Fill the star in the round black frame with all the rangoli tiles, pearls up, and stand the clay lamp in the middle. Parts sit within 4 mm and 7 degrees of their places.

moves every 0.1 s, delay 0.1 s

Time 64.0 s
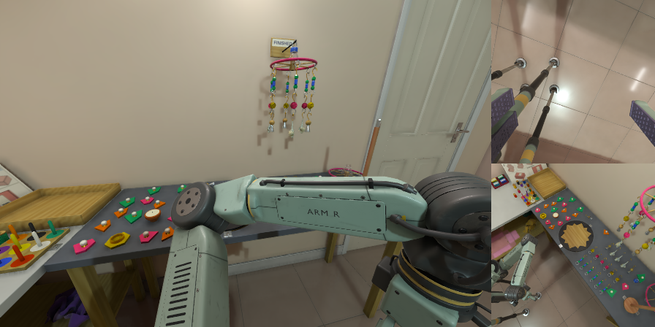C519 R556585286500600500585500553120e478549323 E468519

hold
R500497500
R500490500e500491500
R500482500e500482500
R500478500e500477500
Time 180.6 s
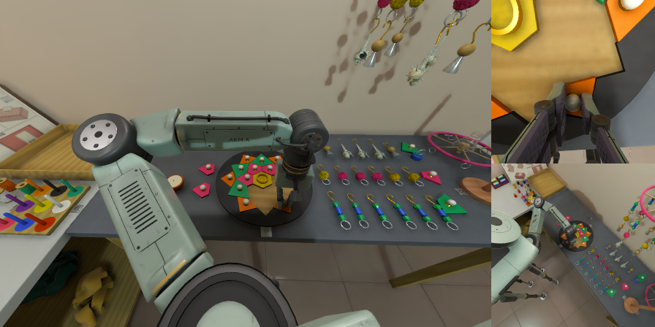C544 R530606320500600500599500489016e440548312 E487545

hold
R500500499
R500500498
hold
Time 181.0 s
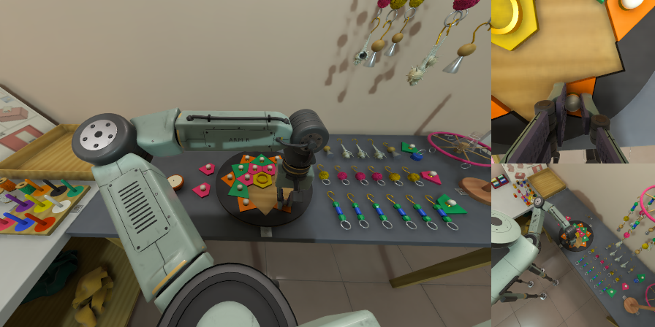C544 R530606319500600500599500489016e440548312 E487545

R500500499500500500510
R500500499500500500509
hold
hold
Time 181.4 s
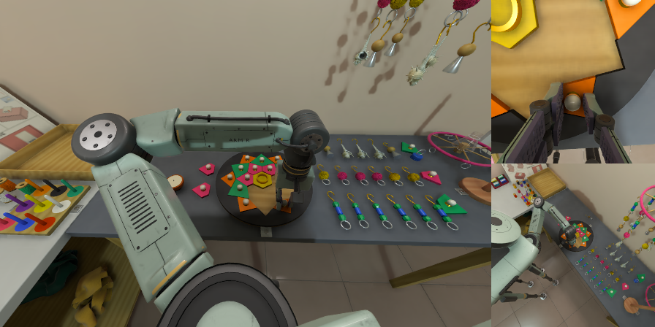C544 R530606319500600500599500489025e440547312 E487545

R500499500
R500493500
R499487502500500500526
R494480511
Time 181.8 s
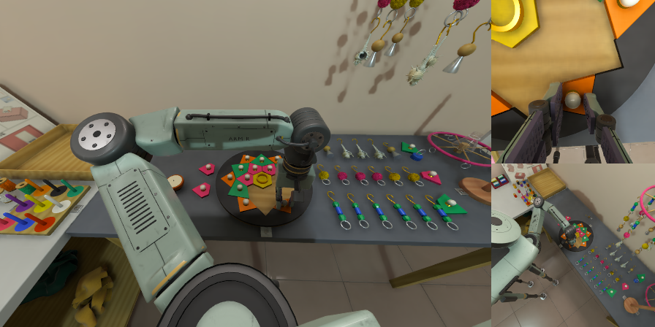C544 R530604319500600500599500489025e440547312 E487545

R487476523e493495491
R479483536e489501490
R474494543e489509493
R473501545e490512496
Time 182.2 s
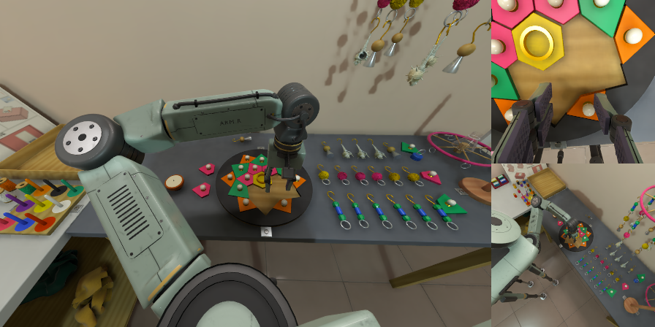C544 R523596330500600500599500489051e437546309 E487545

R477503540e493510498
R485507526
R493510513
R498507504
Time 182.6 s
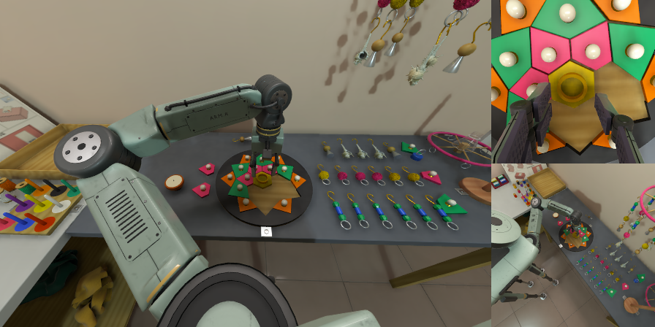C544 R515598344500600499599500489051e433551308 E487545

hold
hold
hold
hold
R501509500
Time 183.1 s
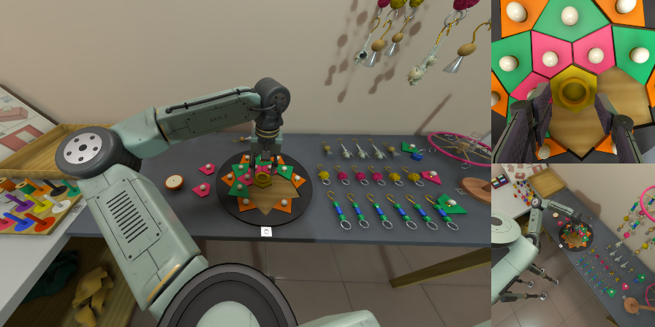C544 R514599345500600500599500489051e433552308 E487545

R501517500
R501518500
R500513500
R500507499
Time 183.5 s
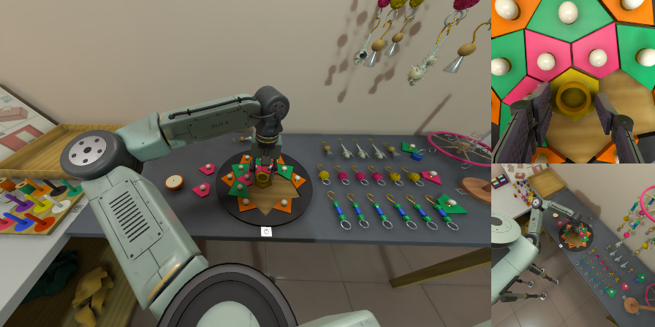C544 R515604345500600500599500489051e433554309 E487545

hold
R500500500
R500500500500500500460
R500500500500500500460
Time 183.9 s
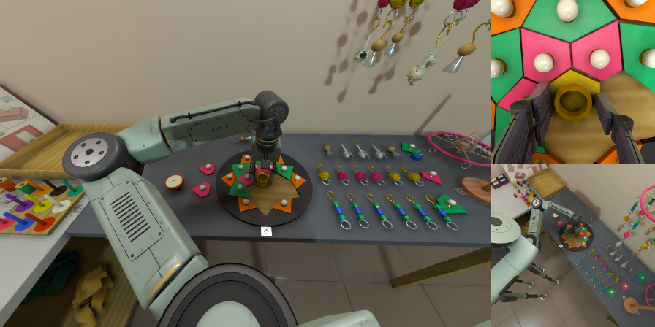C544 R515606345500600500599500489051e432555309 E487545

R500500500500500500460
R500500500500500500460
R500501500500500500460
hold
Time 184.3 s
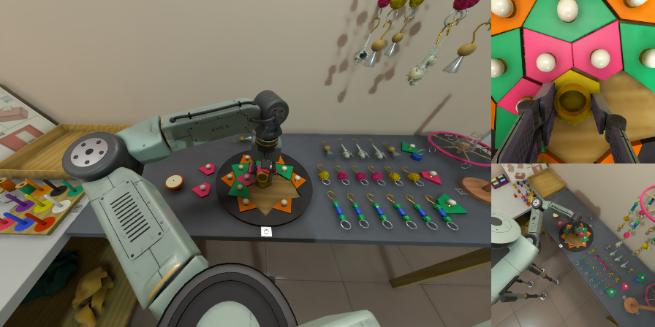C544 R515606345500600500599500489041e433555309 E487545

hold
R501500500
R503500500
hold
